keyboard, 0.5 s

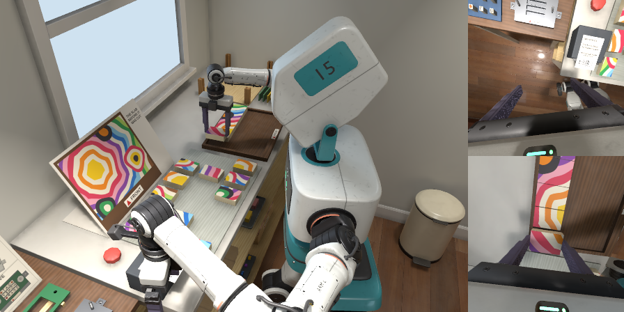R -65 869 1306, 0 100 0, 95 0 -32, 81. L -142 752 467, 0 100 0, 7 0 100, 128. Base. Camera 1805, 0 61 79, 100 -1 0

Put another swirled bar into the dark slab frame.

R> d1 f25 w1 i1 x10
